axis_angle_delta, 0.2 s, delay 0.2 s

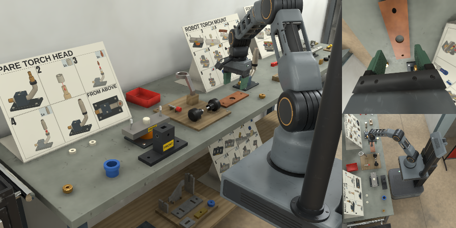R 473 -296 76, 1 0 -100, 100 1 1, 69. Base. Camera -273 878 616, 61 -65 -45, -73 -69 1

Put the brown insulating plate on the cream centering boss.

position: -0.1 0.0 -0.5; rotation: -0.43 0.24 -0.87 0.5
base: 0.0 0.0 0.0
